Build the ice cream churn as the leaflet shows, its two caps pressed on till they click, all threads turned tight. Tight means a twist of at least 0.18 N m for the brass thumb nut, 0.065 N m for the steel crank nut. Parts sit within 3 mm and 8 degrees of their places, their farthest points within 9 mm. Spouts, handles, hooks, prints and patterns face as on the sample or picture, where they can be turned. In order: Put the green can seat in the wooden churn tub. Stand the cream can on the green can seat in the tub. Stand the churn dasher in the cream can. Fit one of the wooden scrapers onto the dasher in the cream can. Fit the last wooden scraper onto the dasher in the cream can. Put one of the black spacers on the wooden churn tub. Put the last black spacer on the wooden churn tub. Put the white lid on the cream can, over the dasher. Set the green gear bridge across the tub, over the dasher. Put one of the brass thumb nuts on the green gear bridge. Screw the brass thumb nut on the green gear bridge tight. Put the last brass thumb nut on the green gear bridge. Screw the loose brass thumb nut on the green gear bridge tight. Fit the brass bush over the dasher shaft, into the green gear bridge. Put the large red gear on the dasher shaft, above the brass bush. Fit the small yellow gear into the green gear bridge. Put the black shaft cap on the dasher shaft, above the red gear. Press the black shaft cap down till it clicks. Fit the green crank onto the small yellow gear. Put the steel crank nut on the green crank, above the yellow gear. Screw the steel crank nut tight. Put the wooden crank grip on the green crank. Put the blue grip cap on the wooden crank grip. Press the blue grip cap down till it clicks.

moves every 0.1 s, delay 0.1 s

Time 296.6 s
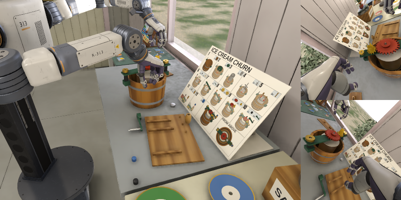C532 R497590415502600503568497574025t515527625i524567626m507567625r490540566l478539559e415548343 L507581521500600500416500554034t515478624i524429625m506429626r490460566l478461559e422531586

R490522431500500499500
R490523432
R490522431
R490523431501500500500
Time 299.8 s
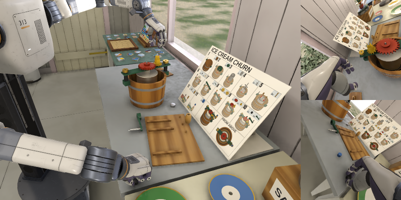C532 R487636351504600505567494574009t515533625i524557626m506558626r490540563l479539557e393566332 L507582521500600500416500554034t515478624i524429625m506429626r490460566l478461559e423530586

R501456519500498500500e496478492
R502454534500497500500r500500497l500500498
R502456547500496500500
R503462558500496500500r500500497l500500498
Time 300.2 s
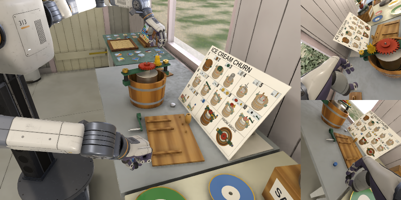C532 R488620360504600505565494576009t515533625i524557626m507558626r490540560l479540554e393558330 L507581521500600500416500554034t515478624i524429625m506429626r490460566l478461559e423530586

R504468564500496500500
R504474567501496500500e520491509
R504477567501496500500r499501499l500501499e524491512
R504478568501496500500e527492515
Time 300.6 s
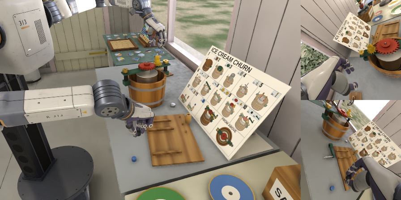C532 R489608384504600505561494579009t515533625i524557626m507558626r491540558l479540552e400555333 L507581521500600500416500554034t515478624i524429625m506429626r490460566l478461559e423530586

R504479568500496500500e529493518
R504478569500496500500r500501499l500501499e531492521
R503479568500497500500e532492524
R503478568501497500500e534490528
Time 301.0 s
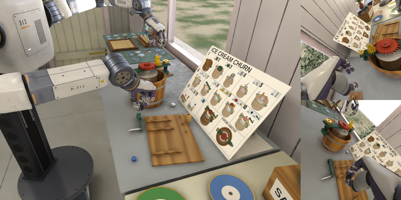C532 R491600409503600505557494582009t515533625i524557626m507558626r490541557l478541551e412552341 L507581521500600500416500554034t515478624i524429625m506429626r490460566l478461559e423530586

R504478568501496500500i499494498r500501499
R504478567500496499500
R504479567500496500500
R504479568500496500500e533487544
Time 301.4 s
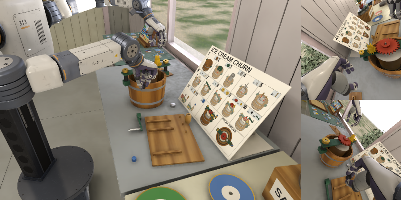C532 R492592435503600506553493585009t515533625i524556626m507558626r490542556l478542551e425548354 L507581521500600500416500554034t515478624i524429625m506429626r490460566l478461559e423530586

R504478568500496500500e532485548
R503479568500497499500e528485549
R503481564501497499500e525488550
R503483558501497499500
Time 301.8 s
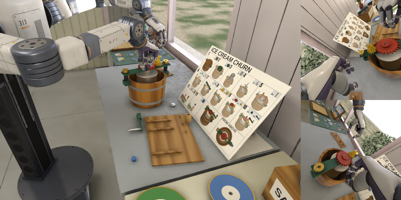C532 R494584461503600506549494587009t515534625i524556626m507558626r490542556l478542551e436543372 L507582521500600500416500554034t515478624i524429625m506429626r490460566l478461559e423531586

R502493545
R501503531500498500500
R501510516
R501508506
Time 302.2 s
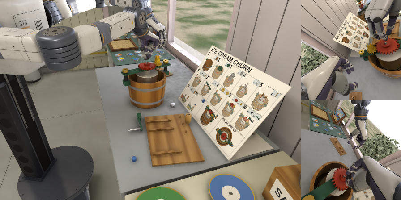C532 R495582477503600506546493589009t515534625i524556626m507558626r490542556l478542551e440543383 L507581521500600500416500554034t515478624i524429625m506429626r490460566l478461559e423531586

hold
hold
hold
R499501499
R499502499501501501500
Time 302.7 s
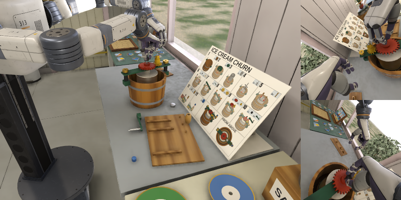C532 R495583478503600506546493589009t515534625i524556626m507558626r490542556l478542551e440543384 L507581521500600500416500554034t515478624i524429625m506429626r490460566l478461559e422531586

R499504499
R500506500
R500507500
R500507500t502510497r500501500
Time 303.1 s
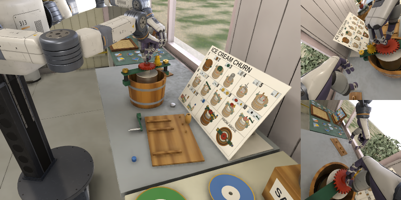C532 R494585477502600507546493588009t515534625i524556626m507558626r490542556l478542551e440544383 L507581521500600500416500554034t515478624i524429625m506429626r490460566l478461559e422531586

R500505500
hold
hold
Rt501508498i499495498m499497498
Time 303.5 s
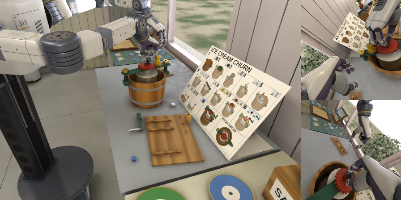C532 R494586477502600507546493588009t515534624i524557626m507558626r490543556l478542551e440545383 L507581521500600500416500554034t515478624i524429625m506429626r490460566l478461559e422531586

R500500500t500503499i500498499m500499499
Rt500499500i500501500m500501500
Rt500497500i500503500m501503500
Rt500495500i500505500m500505500
